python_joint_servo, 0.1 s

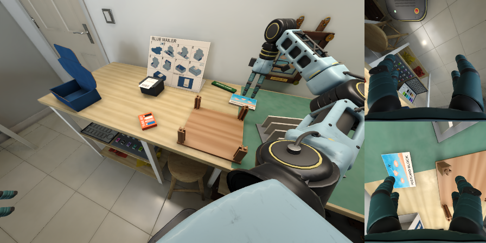R joints 67 96 -48 78 90 -110 -128, 335 -619 959, 0 3 -100, -36 93 3, 112, tips 19 -66 131, 19 66 131, -19 66 131, -19 -66 131. L joints 87 77 -63 121 106 -106 -43, 376 291 961, 0 -10 -99, 0 99 -10, 112, tips 19 66 131, 19 -66 131, -19 -66 131, -19 66 131. Torso joints 573. Base. Head -36 47. Camera 116 -48 1273, 55 -40 -73, -59 -81 0
right.servo_j([1.162, 1.682, -0.834, 1.361, 1.574, -1.913, -2.235])
right.gripper.move(0.112)
right.move_thumb(0.019, -0.066, 0.131)
right.move_index(0.019, 0.066, 0.131)
right.move_middle(-0.019, 0.066, 0.131)
right.move_ring(-0.019, -0.066, 0.131)
left.servo_j([1.515, 1.342, -1.108, 2.105, 1.852, -1.849, -0.752])
left.gripper.move(0.112)
left.move_thumb(0.019, 0.066, 0.131)
left.move_index(0.019, -0.066, 0.131)
left.move_middle(-0.019, -0.066, 0.131)
left.move_ring(-0.019, 0.066, 0.131)
torso.move(0.573)
base.move(0.000, 0.000, 0.000)
head.move(-0.630, 0.818)

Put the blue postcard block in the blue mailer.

right.servo_j([1.244, 1.426, -0.746, 0.966, 1.234, -1.951, -2.541])
left.servo_j([1.515, 1.341, -1.108, 2.103, 1.851, -1.850, -0.752])
left.move_middle(-0.019, -0.066, 0.130)
